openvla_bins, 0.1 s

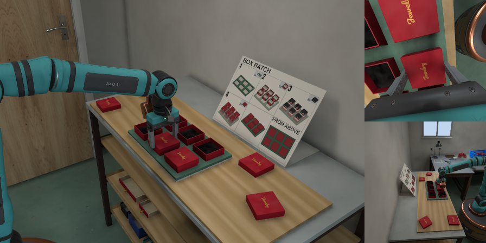R -68 70 1314, 0 86 50, -83 28 -48, 88. Camera 780, 0 -86 -50

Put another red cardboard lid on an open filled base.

128 128 128 128 128 128 221
